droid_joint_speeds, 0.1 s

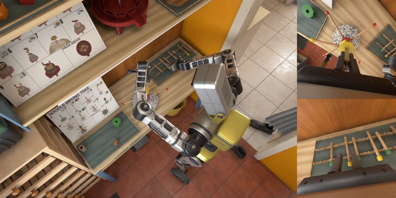R joints 54 60 -83 97 14 -46 -98, 556 -343 83, 75 -14 -64, -18 -98 0, 26. L joints 105 6 -107 64 -70 83 68, 521 11 260, 0 0 -100, 22 -97 0, 14. Torso joints 490. Base. Camera 41 527 1471, 29 -33 -90, -78 -62 -2

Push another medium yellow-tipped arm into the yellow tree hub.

[-0.06, -0.40, -0.02, -0.77, -0.06, 0.38, -0.03, 0.77, -0.02, 0.00, -0.01, 0.00, -0.01, -0.02, 0.00, 1.00, 0.000, 0.000, 0.000, 0.00]
